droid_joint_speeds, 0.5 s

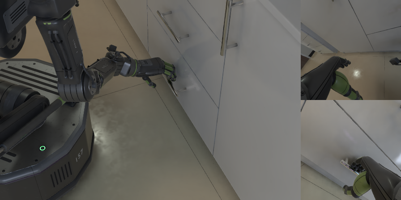R joints -7 11 -11 72 -62 -48 96, 397 -363 170, 23 -32 -92, 67 -63 39, 52, tips 14 13 124, 21 80 125, 4 81 125, -12 81 122, -27 83 109. L joints 15 3 -57 114 -17 -98 53, 358 -34 394, 0 0 -100, -100 0 0, 96, tips 15 12 123, 21 -106 124, 4 -106 125, -13 -107 122, -28 -104 102. Torso joints 14. Camera -762 -859 1420, 62 29 -73, 41 -91 -2

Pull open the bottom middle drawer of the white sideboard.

[-0.19, 0.07, -0.26, 0.27, 0.12, -0.27, 0.03, 0.46, 0.000, 0.000, 0.000, 0.000, 0.000, 0.000, 0.000, 0.000, 0.000, 0.000, 0.000, 0.000, 0.000, 0.000, 0.000, 0.00, 0.00, 0.00, 0.00, 0.00, 0.00, 0.00, 0.00, 0.000, 0.000, 0.000, 0.000, 0.000, 0.000, 0.000, 0.000, 0.000, 0.000, 0.000, 0.000, 0.000, 0.000, 0.000, 0.000]
